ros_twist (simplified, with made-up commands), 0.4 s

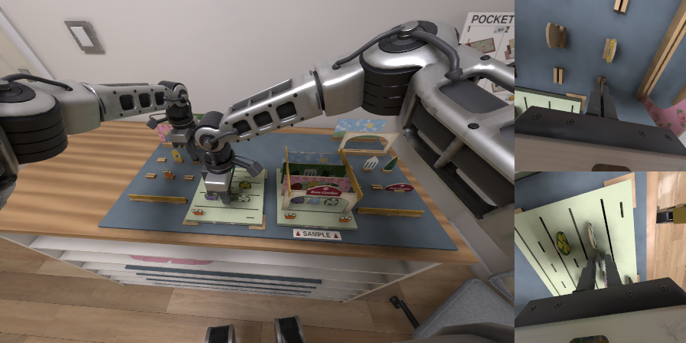R 411 48 908, 0 0 -100, -98 17 0, 18. L 601 167 908, 0 0 -100, 99 -17 0, 2. Base. Head -6 46. Camera 120 -8 1299, 69 -7 -72, -10 -100 0

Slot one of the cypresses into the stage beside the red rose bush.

right_twist: {linear: {x: 0.002, y: -0.011, z: 0.052}, angular: {x: 0.00, y: 0.00, z: 0.00}}
right_gripper: {position: 0.018}
left_twist: {linear: {x: -0.001, y: -0.001, z: 0.007}, angular: {x: 0.00, y: 0.00, z: 0.00}}
left_gripper: {position: 0.000}
cmd_vel: {linear: {x: 0.000, y: 0.000}, angular: {z: 0.000}}
head: {pan: 0.00, tilt: 0.00}
